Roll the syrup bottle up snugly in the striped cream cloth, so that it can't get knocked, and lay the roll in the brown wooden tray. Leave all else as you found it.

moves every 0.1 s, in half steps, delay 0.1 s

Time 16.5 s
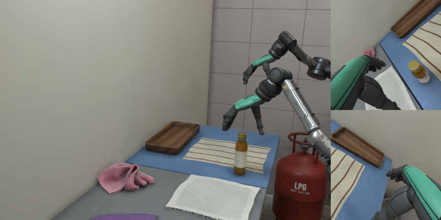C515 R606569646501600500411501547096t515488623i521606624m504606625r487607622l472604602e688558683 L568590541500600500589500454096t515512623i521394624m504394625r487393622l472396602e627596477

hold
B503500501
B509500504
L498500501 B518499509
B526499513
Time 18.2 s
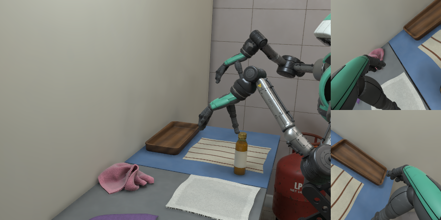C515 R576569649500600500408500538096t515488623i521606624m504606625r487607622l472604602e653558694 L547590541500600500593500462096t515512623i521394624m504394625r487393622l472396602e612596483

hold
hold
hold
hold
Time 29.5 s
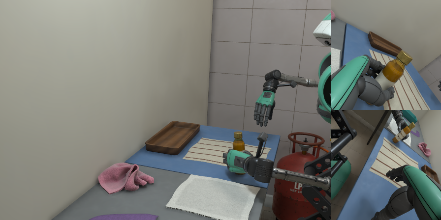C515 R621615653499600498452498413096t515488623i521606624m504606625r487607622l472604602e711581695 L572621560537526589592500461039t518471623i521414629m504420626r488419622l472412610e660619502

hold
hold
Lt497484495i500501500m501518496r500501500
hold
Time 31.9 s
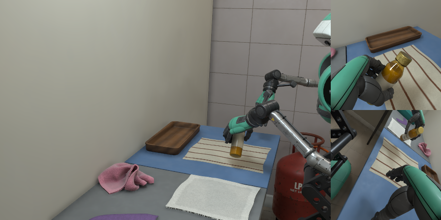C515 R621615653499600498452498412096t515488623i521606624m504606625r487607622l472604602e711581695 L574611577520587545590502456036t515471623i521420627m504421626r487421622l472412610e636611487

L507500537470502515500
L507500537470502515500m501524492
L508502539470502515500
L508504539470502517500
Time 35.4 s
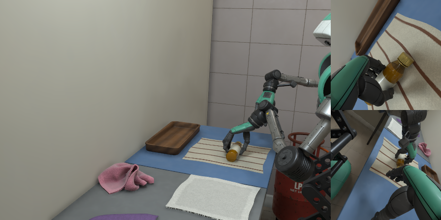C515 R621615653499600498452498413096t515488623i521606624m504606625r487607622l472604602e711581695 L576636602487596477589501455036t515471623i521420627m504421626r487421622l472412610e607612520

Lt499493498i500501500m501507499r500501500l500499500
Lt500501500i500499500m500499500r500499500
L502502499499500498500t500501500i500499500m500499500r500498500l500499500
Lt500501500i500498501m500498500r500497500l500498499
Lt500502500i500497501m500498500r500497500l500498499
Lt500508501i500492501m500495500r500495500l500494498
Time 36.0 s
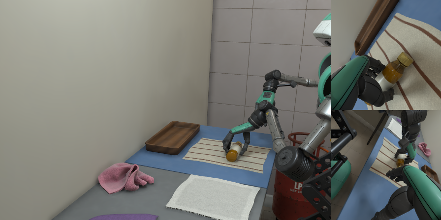C515 R621615653499600498452498413096t515488623i521606624m504606625r487607622l472604602e711581695 L576637602488596476590500455040t515474623i520418628m504419626r487419622l472411609e607612521

Lt500517501i500486499m500493500r500494500
Lt500517501i500486498m500495500l499493497
hold
Lt500506500l500499500
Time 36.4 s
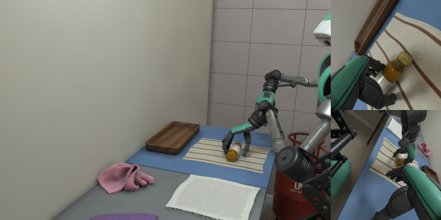C515 R621615653499600498452498413096t515488623i521606624m504606625r487607622l472604602e711581695 L576637602488596477590500455064t515487625i521405627m504413626r487413622l472406608e607612521

Li500500499l500499500
L500498500l500501500
Li500502499l500503501
Li500503500l500503501
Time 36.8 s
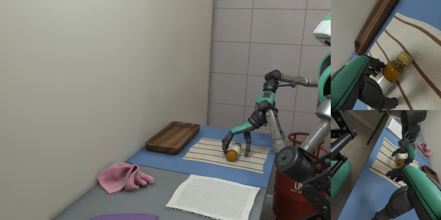C515 R621615653499600498452498413096t515488623i521606624m504606625r487607622l472604602e711581695 L576637602488596476590500455071t515493625i521402626m504412626r487412622l473407608e607612521

L500498500i500505500
L500494500i500505500
L500480500i500505500
L500464500i500504500
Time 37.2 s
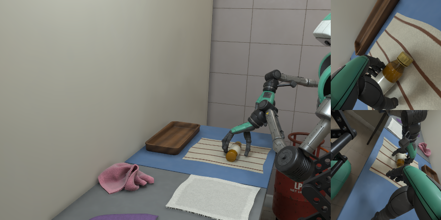C515 R621615653499600498452498413096t515488623i521606624m504606625r487607622l472604602e711581695 L576636602488596477590500455069t515493625i521407626m504412626r487412622l473412610e607612521

L500452500i501504500
L499446498
L499448498
L500458500
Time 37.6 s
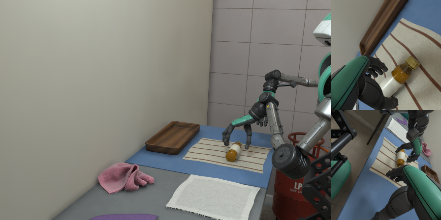C515 R621615653499600498452498413096t515488623i521606624m504606625r487607622l472604602e711581695 L576627602488597477590500455066t515493625i521412626m504412626r487412622l473412610e605611523

L500476500
hold
hold
hold
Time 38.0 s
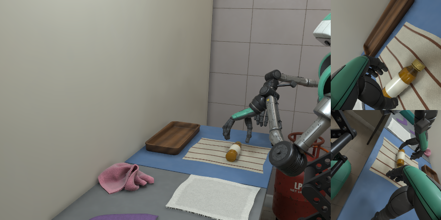C515 R621615653499600498452498413096t515488623i521606624m504606625r487607622l472604602e711581695 L576621602488597477590500455066t515493625i521413626m504412626r487412622l473412610e603610526

Lt499501500i499499500m500501499
Lt500505500i498495500m501514495r500507499l499499500
Lt500511500i496488500m501534479r501528490l502517501
Lt500516499i495485498m502539462r502545466l505541488
Lt500514498i496488498m502528459r503538450l507548464
Ll504529451
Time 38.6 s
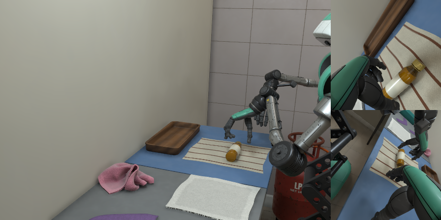C515 R621615653499600498452498413096t515488623i521606624m504606625r487607622l472604602e711581695 L576621602488597477590500455066t515504625i518401626m505445605r488441610l475432610e603610526

Lr501504480l501508464
Lm500501494r500500496l499499483
Lr500500498l500499496
Rm500499500 Lm500500497r500499496l500500498
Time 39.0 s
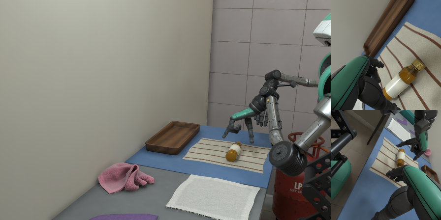C515 R621615653499600498452498413096t515488623i521606624m504606625r487607622l472604602e711581695 L576621602488597477590500455072t515512623i515395624m506456578r490460570l479461562e603610526

Ri498500500m500485500r500492501l500499501
Ri496500500m500453485r500462496l502480507 Lr500500498
Ri495500500m501445465r502437471l505448499 Lr500500499
Rm502457453r502446450l507437471
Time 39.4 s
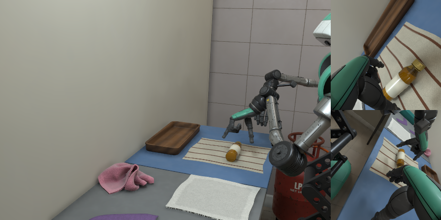C515 R621615653499600498452498413093t515488623i519606624m504587624r487594623l472600605e711581695 L576621602488597477590500455072t515512623i515395624m506456575r490460566l478461560e603610526

Ri498500500m502481464r502472451l505457452
Rr501495472l502486460
Rm501499494l500500484
Rm500500498r500501497l501500498
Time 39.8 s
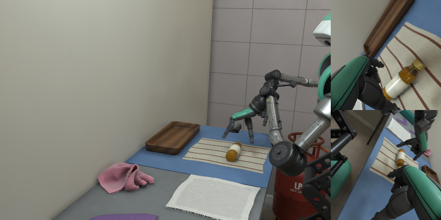C515 R621615653499600498452498413072t515488623i516605624m506544576r490540569l478538565e711581695 L576621602488597477590500455072t515512623i515395624m506456575r490460566l478461560e603610526

Rt500503501i500497501r500500498l501500497 L502498499500502500500t500491502i500503501
R499500494t500509501i500491501 L504498494500508500500t500486502i500508502
R496502487t500511501i500489501 L506498486501516497500t500484501i500511501
R494502478t500511500i500488500 L510498475503524496500t500488500i500512500
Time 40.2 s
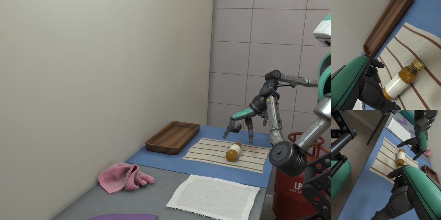C515 R621615653499600498452498413067t515491624i516601625m506544575r490540566l479538560e711581695 L577621602488596477588500453063t515505624i516398625m506456575r490460566l478461560e603610525

R493502472498500501500t500511500i500487500 L515498468504532494500t500490500i500511500
R492504466t499513500i499487500 L516498465504536494500t500488500i500512500e505486424
R490504462t500514500i500487500 L518498464504538494500t500485500i500513500
R488504457t500512500i500488500 L516498465504538494500i500512500
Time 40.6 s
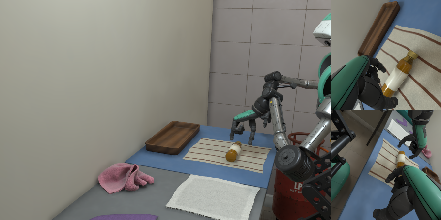C515 R620616647499600497452497413043t515506624i515585625m506544575r490540566l479539560e708584695 L579621596487597482576498435040t515490625i516413626m506456575r490460566l478461560e604609512

R486504453t500511500i500495500 L516498465504536494500t500501500i499504500
R485506452i500496500 L516498465504536494500t500497499i500505499m500500499r500500499l500500499
R485506452t500502500i500497500 L516500465505538491500t500501500i500502500r500501500l501500500
R487506451t500502500 L516500465505538491500t500497500i500505500r500500501
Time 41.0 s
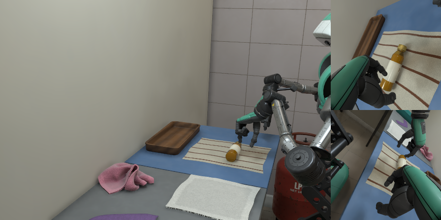C515 R617617638499600497452497412025t515520624i515575625m506543574r490540566l479539560e701590693 L583621589487598488556497417027t515482625i515424625m506456575r490460566l478461560e607603496

R488506453t500503499i500495499m500500499 L516498465504538494500t500497500i500504500r499500500
R489508454t500502500i499499500m501500500 L516498465504538494500t501489498i501511498m500500498r500500498l500499498
R491512455t500505499i500495499m500500499 L516500465503538492500t500498500i500502500m500500501r500500499l500499500
R494518461t501511498i501489498m500500497r500500497l500501498 L516500465503538492500t500492499i500507499m500500499r500500498l500500499
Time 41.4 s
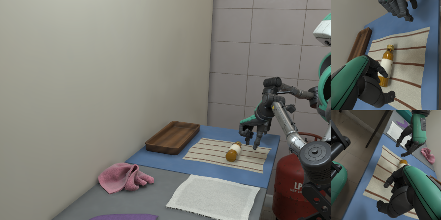C515 R614619628499600497452497413020t515522624i515571625m506543574r490540566l479539560e694596689 L586620582490599494531497405019t515477624i516430625m506457573r490460566l479461559e610593481

R498524468t500499500i500501500m499500500r500500501l500501500 L517502467503538492500t499505501i499495501m500500502r500500501l500500501
R501528475r500500501 L517504467503536492500m500500501
R505530482m500500502l500500501 L516508470504534494500
R505530488 L515520477504532494500t500502500
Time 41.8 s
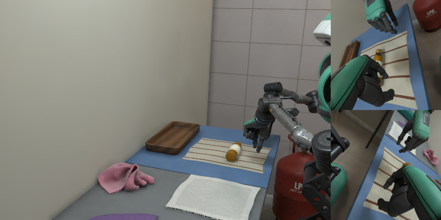C515 R613624621499600497452497412016t515525624i515569625m506543573r490540566l479539559e691600686 L590620575494600498504498400018t515476624i515430625m506457574r490460565l479461559e613581471

R507528492 L514532484504530494500
R506526495 L513540489504526494500
R507524496 L513542494502522495500
R506520499 L511540495503520496500
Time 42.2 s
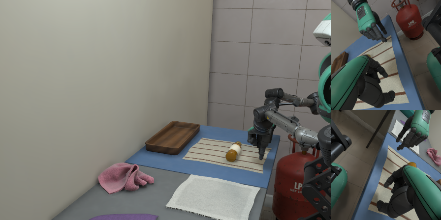C515 R614630619499600497452497413020t515522624i515572625m506543574r490540566l478539559e694602685 L593626571498600501482501402021t515478624i515428625m506457574r490460566l479461559e614577468

R504512500 L509532496501516497500
R502506499 L505518497
hold
L500500500500500500500
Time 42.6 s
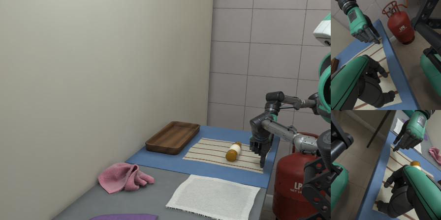C515 R615633619499600497452497413020t515522624i515572625m506543574r490540566l478539559e695602685 L595633570500600502472502404021t515478624i515428625m506457574r490460566l479461559e615580469

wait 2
R500500500500502500500 L500500500500498500500
R496506502501506502500 L495504498500490500500
R492510506501510502500 L490510494500480500500
R490512507500510500500 L489512492500476500500
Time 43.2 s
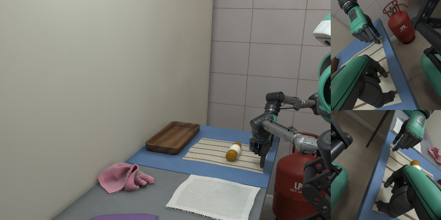C515 R615633619499600497450497414020t515522624i515572625m506543574r490540566l478539559e696602684 L594634570500600502474502403021t515478624i515428625m506457574r490460566l479461559e616580469

R492512506500510500500 L492510493501478497500
R495510503 L494508496
R498508501 L497508499500496500500
R500508500 L500506500
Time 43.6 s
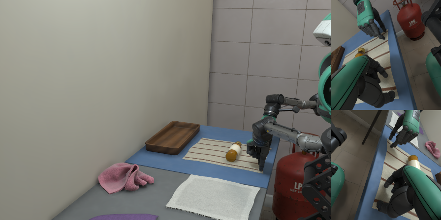C515 R613636620498600497444497417021t515522624i515572625m506543574r490540566l478539559e697602684 L592636569501600503488503401021t515478624i515428625m506457574r490460566l479461559e617576467

L500506500
R501508502500500500500t500500501
Rt500501500
Rt500506499i500495499m500500499r500500499l501500499
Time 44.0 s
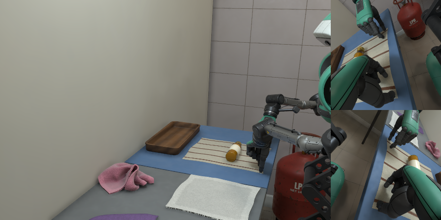C515 R613636620498600498444497417020t515522624i515572625m506543574r490540566l478539559e696602684 L593637569501600503489503401021t515478624i515428625m506457574r490460566l479461559e617577467

Rt500499500i500500501m500500501r500501500l501500500
Rt500499501
R499506498r500500501l500500501 L500502500
Rt500498501i500503500 L500504500
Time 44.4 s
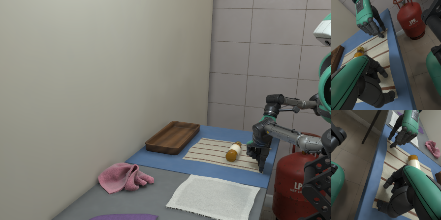C515 R613636620498600498444497417018t515523624i515569625m506543574r490541566l479539559e696602684 L593637569501600503488503401021t515478624i515428625m506457574r490460566l479461559e617577467

Ri499503500
Lt501501501
Ri499500500
Rt500498501
Rt500503500i500496500 Lt501497500i500503500
R497506499t500505500i500494500 L500504504t500494500i500505500
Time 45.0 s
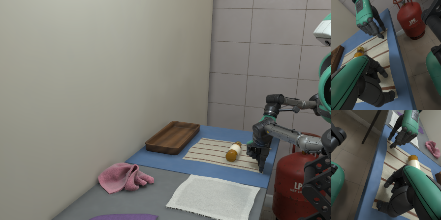C515 R613636620498600498444497417020t515522625i515572625m506543575r490540566l479539560e696603684 L593637569500600502488502401021t515478625i515428625m506457574r490460566l479461559e617577467

R496506497 L499504507
R496506496t500505500i500494500 L500504509t500494500i500505500
R496506493t500505500i501494500 L500504509t500494500i500505500
R496506493t500505500i501494500 L502504508i500505500
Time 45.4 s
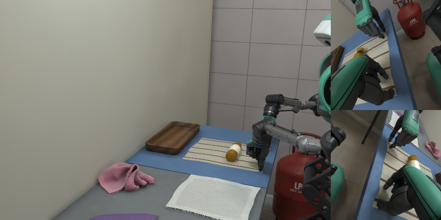C515 R613636619498600498444498417015t515525625i515565626m506543575r490540566l479539560e695603683 L593637570500600502488502401013t515473625i515434625m506457574r490460566l479461559e617579468

R495506494t500506500i501494500 L499504507t500494500i500505500
R495506494t500506500i500494500 L499504507t500494500i500505500
R496508493t500506500i500494500 L500506509t500494500i500505500
R496508493t500507500i500494500 L500506509t501494499i501505500
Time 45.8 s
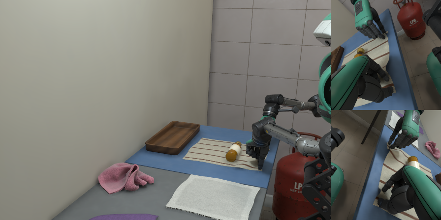C515 R612635618498600498444497417007t515529625i516558626m506543575r490540566l479539560e694604682 L593637571501600503488503401004t515467625i515440626m506457574r490460566l479461559e617581469

R495506494t501508499i501494499 L502506508t501493499i501505500
R495506494t501509499i501494499 L499506507i501505500
R495506494t501508499i501494499 L499504507t500496500i500505500
Lt500496500i500506499
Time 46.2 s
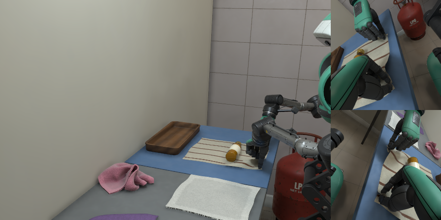C515 R611636617498600498444497417000t515536625i517551625m506543575r490540566l479539560e693605682 L593637573501600503488503401000t515461624i517445626m506457574r490460566l479461559e617583470

R499506498t500506500 L501506502t500496500i501506499
Rt501506498i501496498m500500499 Lt500495500i501506498
R500508500t501514495i502488495m500500497r500500497l500500498 Lt500494500
R500508500t502522492i503480491
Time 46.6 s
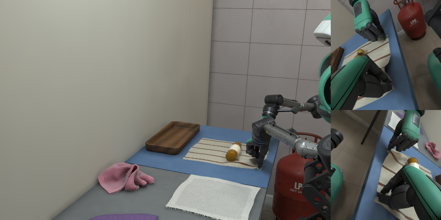C515 R611635616498600498444497417000t515536625i517550625m506543574r490540566l479539560e692605681 L593637573501600503488503401000t514460625i517449625m506457574r490460566l479461559e617584471

Rt502525491i504480490m500500497r500500497l501500497 Lt501492497i501507497
Rm500500497r500500497l501501497 Lt502483494i503515494m500500497r500499498l500500498
Ri503479490m500500497r500500497 Lt503476491i504521490r500500497l501500497
R500506500m500500497r500500497l500500498 Lt503475491i504521490m500500497r500500497
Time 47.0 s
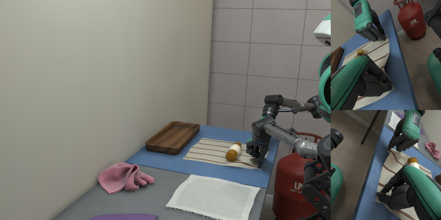C515 R611636616498600498444497417000t515538625i517551625m506543570r490540562l479540556e693605681 L593637573501600503488503401000t514460626i518451625m506457573r490460565l478461558e617584471

Rm500500497r500500497l500500498 Lt503475491m500500497r500500497l501499497
Rm500500497l500500498 Lm500500497r500500497
R500504500m500500497r500501497l500501498 L498506501i504521490m500500497r500500497l500500498
R500502500m500500497l500501498 L497504499m500500497r500500497l500500498
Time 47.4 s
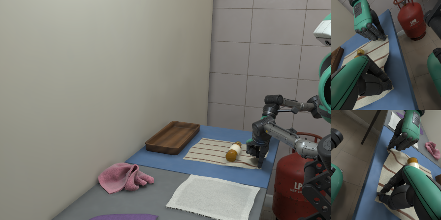C515 R611636616498600498444497417000t515538625i517551626m506543566r490540559l479540554e693605681 L593637573501600503488503401000t513459626i517450625m506457569r490460561l479460555e617584471

Rl500501498 L497502499m500500497l500500498
R500500500m500501498r500501499l500501498 L498500501m500500497r500499497l500499498
R500498500r500501499 L498498501m500500497l500499498
R500496500m500501499 L498496501
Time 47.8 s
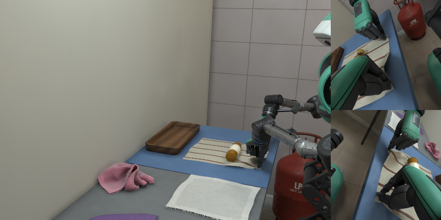C515 R611635616498600498444497417000t515538625i517551626m506544564r490541557l478542551e693605681 L593637573501600503488503401000t512458625i517450625m506457565r490459558l479459553e617584471

R500490500r499501499 L500490500m500499498r500499499l500499499
R502484499 L502484499l500499499
R500482500r500501499 L500482500m500499499r499499499
R500482500 L500482500r499499499
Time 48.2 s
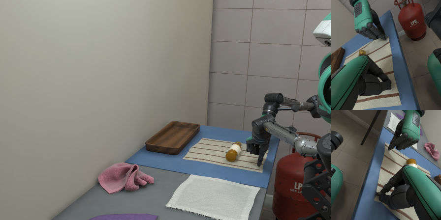C515 R611633616498600498444497417000t515538625i517551626m506545563r490542556l478542551e692605682 L593635573501600503488503401000t512458625i517450625m506456563r490458557l478458551e616583470

L500488500r499499499
R500496500 Lt503499499i500499500m500501504r500500503l501502503
Lm500501507r500501506l501502505
Lt502497498i500502499m500501508r500502507l501502506
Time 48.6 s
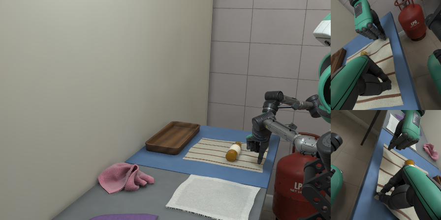C515 R611631616498600498444497417000t515538625i517551626m506545563r490543556l478542551e691605682 L593633573501600503488503401000t513459625i517448626m506456565r490458558l478459552e616582470

Lt502495498i501505499r500501504
Li500504499m500500502
L501500497501502502500t501504500i500495501m500500501r500500501l500500501
L502500495501504502500t501517500i498482501m500500502r500500502l500500502
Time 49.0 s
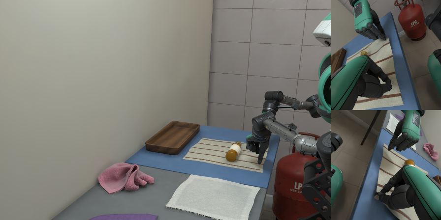C515 R611631616498600498444497417000t515538625i517551626m506545563r490543556l478542551e691605682 L593633573501600503488503401000t514459625i517448626m506457571r490459563l479460557e616582470

L501500493500504500500t501522500i499476501m500500503
L501502493500504500500i499482499r500500502
L501502493500504500500t500509499
L502502495502504499500i499498499
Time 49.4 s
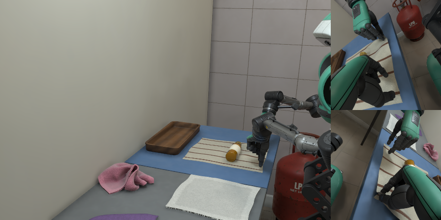C515 R611631616498600498444497417000t515538625i517551626m506545563r490543556l478542551e691605682 L593633572500600503485503401023t515480625i516426626m506457574r490459565l478460559e616580469

L502500495502504499500
L502500495500504500500
L500500496500504500500i500501500
L500500496500504500500
